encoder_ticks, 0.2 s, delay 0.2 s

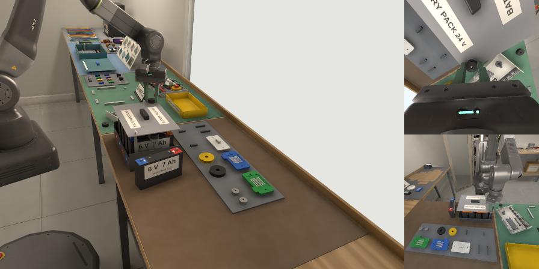R joints 5 37 88 0 55 -53, 540 -108 1003, 0 0 -100, -73 68 0, 26. Torso joints 519. Base. Camera -27 -1010 1433, 60 64 -48, 75 -66 8
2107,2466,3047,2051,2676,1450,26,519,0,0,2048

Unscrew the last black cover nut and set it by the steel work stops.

2105,2463,3049,2046,2677,815,0,519,0,0,2048
